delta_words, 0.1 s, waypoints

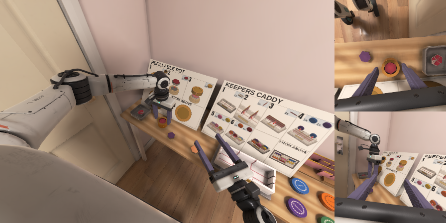R 166 445 255, -33 0 95, 95 0 33, 90. L -27 542 449, 0 100 0, -86 0 51, 74. Base. Camera 591, 0 73 69, 100 0 0

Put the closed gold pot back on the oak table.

R right 0 tipaway 0 open 20 L left 6 up 36 near 7 tipaway 0 open 36 B500500500
